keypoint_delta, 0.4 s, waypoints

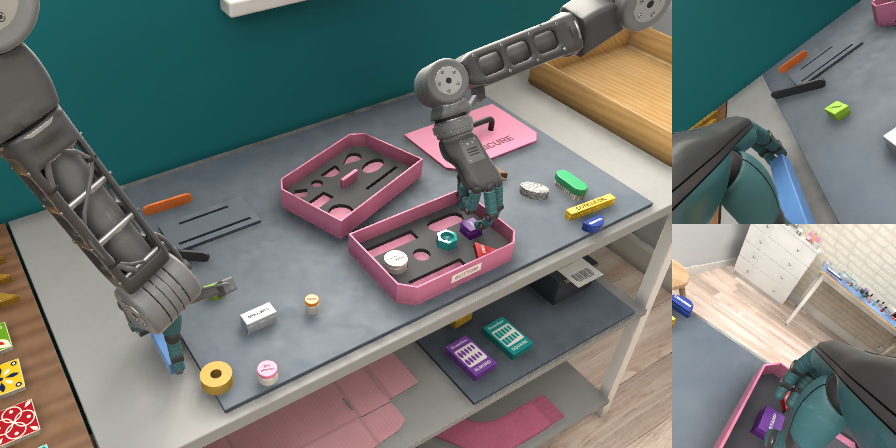R 233 735 911, 0 100 -1, 51 0 -86, 32, tips 16 24 124, 24 70 125, 6 70 125, -10 41 63. L -241 761 654, 0 100 0, 53 0 -85, 88, tips 15 3 124, 24 -99 125, 6 -99 125, -10 -41 58. Base. Camera 1560, 0 64 77, 100 0 0

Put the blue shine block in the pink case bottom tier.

R501499501497499503502499495t499497501i500503500m500503500r500500503 L500499500491500514507500488t500485501i500507501m500507500r500499498 B500500500
